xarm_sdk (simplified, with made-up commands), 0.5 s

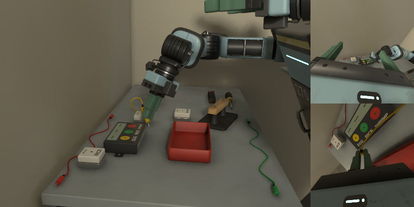R 584 50 107, 38 19 -91, -53 -75 -38, 11. L 419 289 408, 88 -46 -9, -47 -88 -2, 110. Base. Camera 505 908 400, 7 -96 -29, -100 -7 1
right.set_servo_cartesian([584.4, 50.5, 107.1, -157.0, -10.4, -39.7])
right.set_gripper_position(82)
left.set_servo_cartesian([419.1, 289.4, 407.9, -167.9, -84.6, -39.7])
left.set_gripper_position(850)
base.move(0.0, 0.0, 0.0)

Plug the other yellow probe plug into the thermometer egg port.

right.set_servo_cartesian([593.3, 57.6, 103.4, -166.1, -41.0, -9.3])
right.set_gripper_position(0)
left.set_servo_cartesian([419.0, 289.5, 408.0, -168.0, -84.7, -39.7])
base.move(0.0, 0.1, 0.0)
